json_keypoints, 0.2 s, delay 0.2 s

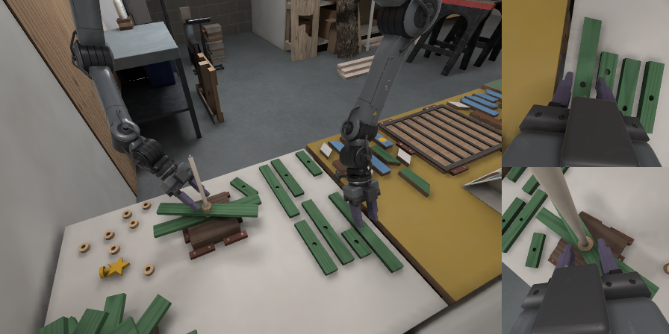R 256 14 126, 10 69 -72, 99 -14 0, 46. L 141 521 57, 42 35 -83, 64 -77 0, 46. Base. Camera 610 333 696, -66 -26 -70, -31 95 -6
{"right": {"points": [244.2, -68.9, 212.5, 223.1, 18.5, 126.4, 288.6, 9.3, 126.4]}, "left": {"points": [89.9, 478.9, 156.7, 162.2, 495.8, 56.8, 119.5, 546.7, 56.6]}, "base": [0.0, 0.0, 0.000]}

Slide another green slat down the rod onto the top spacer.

{"right": {"points": [241.9, -158.1, 229.4, 221.2, -76.5, 137.8, 286.6, -86.6, 137.9]}, "left": {"points": [77.1, 467.5, 122.4, 160.9, 495.1, 34.6, 118.0, 545.9, 34.7]}, "base": [-0.2, 0.1, 0.000]}
